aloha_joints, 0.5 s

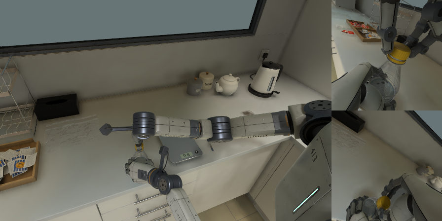R joints 62 -6 -43 62 -2 -115 86, 555 -59 218, 0 0 -100, 53 -85 0, 24, tips 15 26 124, 24 65 125, 6 66 125, -10 43 56, -22 42 51. L joints 27 5 -45 76 -8 -37 102, 560 -78 96, 35 -73 -59, -90 -43 1, 39, tips 15 -21 124, 21 -72 125, 4 -78 125, -13 -83 121, -28 -88 110. Torso joints 740. Camera 309 338 754, 28 -73 -63, -92 -39 5
[0.472, 0.089, -0.786, 1.332, -0.142, -0.640, 1.782, 0.41, 0.015, -0.021, 0.124, 0.021, -0.072, 0.125, 0.004, -0.078, 0.125, -0.013, -0.083, 0.121, -0.028, -0.088, 0.110, 1.087, -0.106, -0.753, 1.082, -0.040, -2.013, 1.496, 0.25, 0.015, 0.026, 0.124, 0.024, 0.065, 0.125, 0.006, 0.066, 0.125, -0.010, 0.043, 0.056, -0.022, 0.042, 0.051, 0.740]

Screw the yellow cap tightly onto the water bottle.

[0.469, 0.086, -0.785, 1.335, -0.153, -0.642, 1.784, 0.26, 0.016, -0.051, 0.115, 0.020, -0.057, 0.122, 0.005, -0.066, 0.122, -0.012, -0.077, 0.121, -0.028, -0.089, 0.110, 1.087, -0.107, -0.753, 1.080, -0.039, -2.011, 1.498, 0.42, 0.015, 0.019, 0.124, 0.024, 0.074, 0.125, 0.006, 0.075, 0.125, -0.010, 0.042, 0.060, -0.021, 0.040, 0.054, 0.740]
